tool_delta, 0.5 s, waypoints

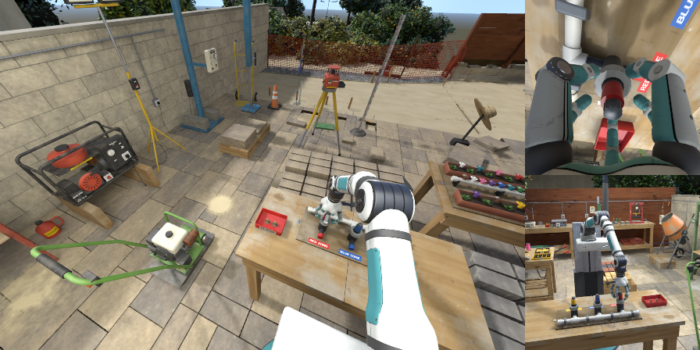R 341 868 590, 0 100 0, -88 0 -47, 66, tips 0 -41 146, 39 -12 147, 24 33 146, -24 33 147, -39 -13 146. Base. Camera 981, 0 69 72, 100 0 0

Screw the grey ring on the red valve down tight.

R500500523500500432499t500500500i499500500m500500500r500500500l500500500 B500500500
